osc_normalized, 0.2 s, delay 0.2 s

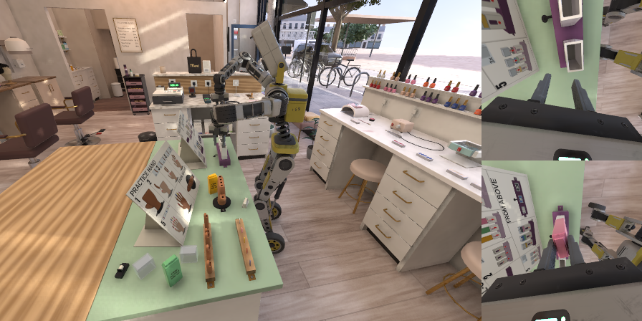R 408 -96 285, 0 -1 -100, -88 -47 0, 23. L 372 143 156, 0 -1 -100, -100 9 0, 42. Base. Camera 139 1242 696, 8 -86 -51, -99 -10 2

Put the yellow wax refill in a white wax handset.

[-0.003, 0.022, -0.075, -0.004, 0.003, -0.033, 1.00, -0.021, 0.378, 0.000, -0.008, 0.004, -0.286, 0.25, 0.000, 0.000, 0.000]
